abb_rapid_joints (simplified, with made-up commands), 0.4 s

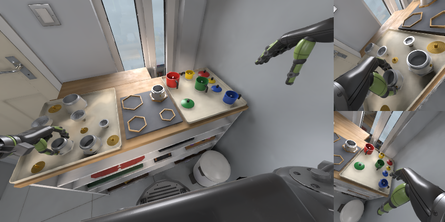R joints 44 94 1 116 97 -95 26, 342 -409 313, 0 0 -100, 100 0 0, 96, tips 15 -12 123, 21 106 124, 4 106 125, -13 107 122, -28 104 102. L joints 83 101 -92 130 69 -47 28, 366 376 62, 1 -1 -100, -99 16 -2, 51, tips 15 -13 125, 24 -79 126, 6 -79 125, -10 -41 61, -21 -40 55. Torso joints 406. Base. Camera 95 -15 500, 62 -13 -77, -20 -98 0
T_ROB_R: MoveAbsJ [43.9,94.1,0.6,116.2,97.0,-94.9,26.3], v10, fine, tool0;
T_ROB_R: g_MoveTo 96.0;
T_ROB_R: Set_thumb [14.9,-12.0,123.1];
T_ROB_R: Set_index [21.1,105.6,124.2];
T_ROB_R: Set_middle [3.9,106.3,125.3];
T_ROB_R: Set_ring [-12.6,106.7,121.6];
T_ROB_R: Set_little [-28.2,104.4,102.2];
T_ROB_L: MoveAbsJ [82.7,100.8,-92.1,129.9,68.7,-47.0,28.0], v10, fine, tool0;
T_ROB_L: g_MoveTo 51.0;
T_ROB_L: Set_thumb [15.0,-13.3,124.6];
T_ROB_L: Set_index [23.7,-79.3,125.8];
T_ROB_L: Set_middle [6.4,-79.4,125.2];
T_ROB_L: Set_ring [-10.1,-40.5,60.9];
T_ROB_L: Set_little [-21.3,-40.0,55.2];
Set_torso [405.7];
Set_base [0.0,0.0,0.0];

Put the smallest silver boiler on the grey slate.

T_ROB_R: MoveAbsJ [43.8,94.1,0.7,116.2,97.0,-94.9,26.3], v10, fine, tool0;
T_ROB_L: MoveAbsJ [87.2,91.0,-81.7,135.9,70.8,-63.1,40.5], v300, fine, tool0;
T_ROB_L: g_MoveTo 36.6;
T_ROB_L: Set_thumb [16.3,-35.1,121.4];
T_ROB_L: Set_index [22.5,-67.3,124.5];
T_ROB_L: Set_middle [6.2,-68.1,122.8];
T_ROB_L: Set_ring [-10.0,-41.5,57.0];
T_ROB_L: Set_little [-21.4,-41.0,52.4];
